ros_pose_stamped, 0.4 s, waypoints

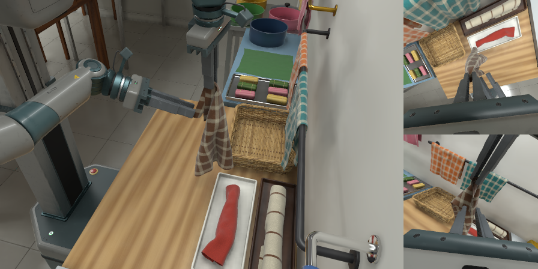R 584 -165 1114, 91 23 -36, 32 -92 23, 26. L 631 -135 1192, 3 14 -99, -21 -97 -14, 10. Base. Camera 766 -798 1616, -17 73 -67, 97 25 3
right_pose: {position: {x: 0.5844, y: -0.1651, z: 1.1142}, orientation: {x: 0.799, y: 0.201, z: 0.568, w: 0.000}}
right_gripper: {position: 0.0260}
left_pose: {position: {x: 0.6312, y: -0.1350, z: 1.1924}, orientation: {x: -0.992, y: 0.105, z: -0.009, w: 0.070}}
left_gripper: {position: 0.0098}
base: {forward: 0.0000, left: 0.0000, turn_left: 0.000}

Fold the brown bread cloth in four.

right_pose: {position: {x: 0.6008, y: -0.1610, z: 1.1060}, orientation: {x: 0.799, y: 0.201, z: 0.566, w: 0.000}}
left_pose: {position: {x: 0.6311, y: -0.1351, z: 1.1922}, orientation: {x: -0.992, y: 0.105, z: -0.009, w: 0.070}}
left_gripper: {position: 0.0056}
base: {forward: 0.0000, left: -0.0001, turn_left: 0.000}
